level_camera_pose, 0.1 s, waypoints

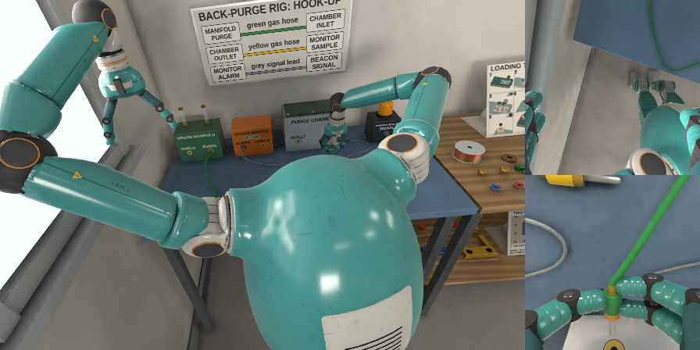R 235 682 999, 0 99 17, -100 1 -6, 7, tips 0 -13 129, 12 10 130, -12 12 131. L -323 297 589, 0 100 0, 96 0 29, 126, tips 0 75 145, 12 -74 147, -12 -74 147. Base. Camera 723, -6 62 78, 99 10 0
R559670500500599517400501494007t500500500i500500500m500500500 L419574397500600500596500529126t500500500i500500500m500500500 B500500500

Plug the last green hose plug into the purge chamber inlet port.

R559670502500599517400501494000t500518488i500485491m500483491
